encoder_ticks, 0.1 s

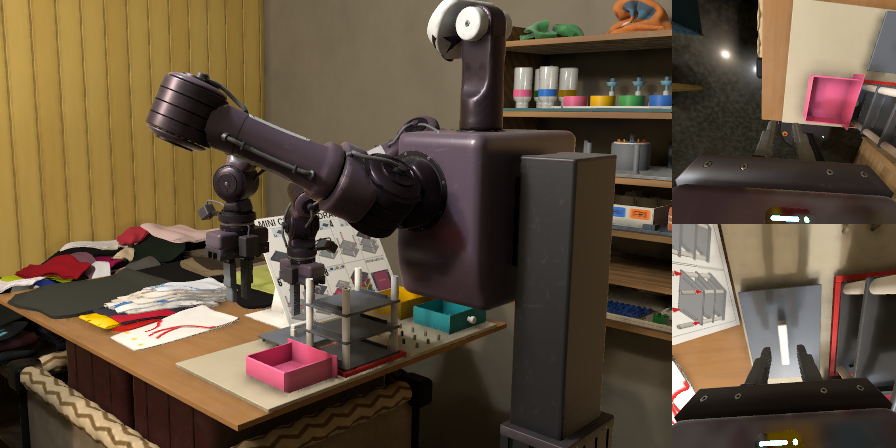R joints 103 5 -127 68 -60 25 65, 574 -57 78, 0 0 -100, -100 0 0, 36. L joints 134 53 -128 122 -76 20 -27, 410 242 211, 0 0 -100, 0 -100 0, 22. Torso joints 784. Base. Camera -620 990 554, 71 -69 -17, -70 -72 0
3215,2107,599,2819,1364,2327,2791,36,3568,2657,597,3437,1181,2277,1738,22,784,0,0,2048

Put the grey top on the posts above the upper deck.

3189,2103,592,2804,1377,2314,2786,36,3568,2656,597,3437,1181,2277,1739,22,784,0,0,2048
